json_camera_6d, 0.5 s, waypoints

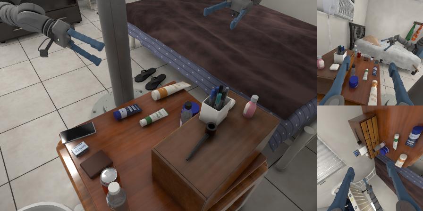R -220 -188 814, 87 46 18, -32 25 91, 105. L 251 -363 923, -74 56 -37, -67 -58 47, 124. Camera 812, 1 -70 -71
{"right": {"position": [-0.220, -0.188, 0.814], "rotation": [-0.375, 0.852, -0.364, -0.321, 0.248, 0.914], "gripper": 0.105}, "left": {"position": [0.251, -0.363, 0.923], "rotation": [-0.053, -0.591, -0.805, -0.671, -0.576, 0.467], "gripper": 0.124}}

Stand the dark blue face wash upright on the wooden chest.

{"right": {"position": [-0.189, -0.155, 0.874], "rotation": [0.157, 0.531, -0.833, -0.716, 0.642, 0.274], "gripper": 0.097}, "left": {"position": [0.251, -0.363, 0.924], "rotation": [-0.053, -0.591, -0.805, -0.672, -0.575, 0.467], "gripper": 0.124}}
